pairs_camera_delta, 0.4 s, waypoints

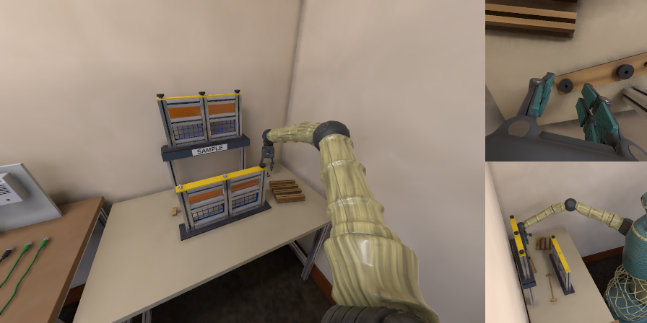R 168 39 1135, 0 87 49, -100 -4 7, 51. Base. Head -31 30. Camera 678, 0 -87 -50

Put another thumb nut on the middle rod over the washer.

position x=+0 y=+35 z=+26 rotation rx=+0.5 ry=-0.4 rz=-0.7 grip=-3 | base forward=+0 left=+0 turn_left=+0.0
